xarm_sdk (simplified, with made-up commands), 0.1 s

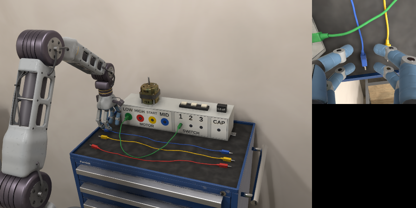R 817 32 44, -1 0 -100, -99 10 1, 34, tips 19 -25 146, 18 24 147, -18 25 146, -18 -25 146. Camera -199 -690 737, 81 39 -44, 40 -91 -6
arm.set_servo_cartesian([817.3, 32.2, 43.9, 179.4, 0.0, -95.9])
arm.set_gripper_position(226)
arm.move_thumb(18.7, -25.2, 146.2)
arm.move_index(18.4, 24.4, 146.5)
arm.move_middle(-18.4, 25.2, 146.5)
arm.move_ring(-18.4, -24.9, 146.5)

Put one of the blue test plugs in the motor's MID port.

arm.set_servo_cartesian([815.9, 31.9, 22.9, 179.4, 0.1, -96.0])
arm.set_gripper_position(173)
arm.move_thumb(18.7, -21.2, 146.2)
arm.move_index(18.4, 19.4, 146.5)
arm.move_middle(-18.4, 20.3, 146.4)
arm.move_ring(-18.4, -19.9, 146.5)
